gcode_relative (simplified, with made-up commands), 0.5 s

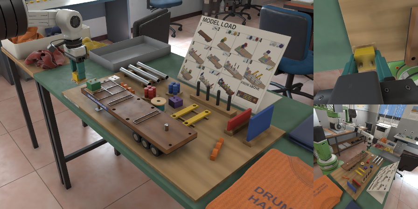R 767 268 88, 0 0 -100, -28 -96 0, 39. Base. Camera -16 -606 606, 73 46 -51, 52 -85 -2

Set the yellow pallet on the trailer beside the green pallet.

G91 G1 X13.3 Y-29.2 Z19.5 A0.1 B0.0 C-20.2 S29.1
